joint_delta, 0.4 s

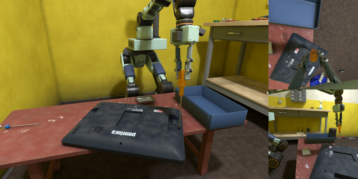R joints -2 68 -22 40 21 64 58, 762 -66 260, 16 -2 -99, 93 33 15, 32. Torso joints 123. Camera 1342 -415 443, -91 22 -36, 24 97 -1

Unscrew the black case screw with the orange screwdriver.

R534475588539416475001468
